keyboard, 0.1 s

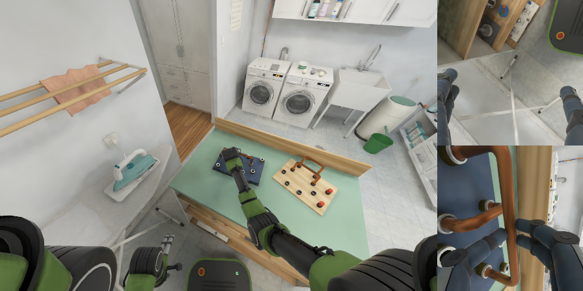R 123 739 609, 35 47 81, 19 -88 43, 9, tips 0 -12 145, 12 14 146, -12 13 146. L -219 799 78, -1 90 44, 2 44 -90, 126, tips 0 75 145, 12 -74 147, -12 -74 147. Base. Camera 1711, 0 73 68, 100 0 0

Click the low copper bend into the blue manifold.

R> f5 x9
